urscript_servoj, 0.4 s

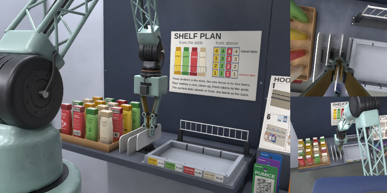R joints -7 40 115 0 25 8, 717 88 84, 0 0 -100, 0 -100 0, 3. Torso joints 160. Base. Camera -309 -500 453, 84 51 -18, 52 -86 2
servoj([-0.1280, 0.6969, 2.0056, -0.0052, 0.4373, 0.1351])
rq_move(251)
set_torso([0.160])
set_base([0.000, 0.000, 0.0000])

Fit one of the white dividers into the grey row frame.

servoj([-0.0290, 0.6556, 2.0266, 0.0049, 0.4489, 0.0254])
rq_move(255)
set_base([0.000, 0.000, -0.0001])
